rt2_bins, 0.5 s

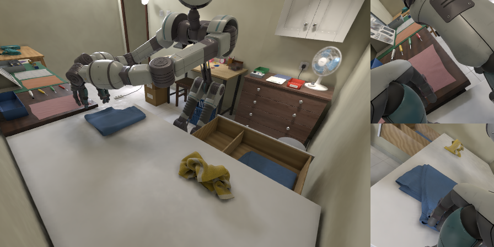R 638 -327 221, -1 -2 -100, 1 100 -2, 41, tips 21 27 153, 30 88 155, 6 88 154. L 766 -327 225, 1 0 -100, 0 100 0, 41, tips 21 -28 153, 30 -89 155, 6 -89 154. Base. Camera 1079 752 736, -65 -52 -55, -65 76 5

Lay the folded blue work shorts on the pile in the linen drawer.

0 125 129 143 131 128 128 168 128 128 128 128 128 128 128 128 128 125 129 143 128 128 128 168 128 128 128 128 128 128 128 128 128 128 128 128
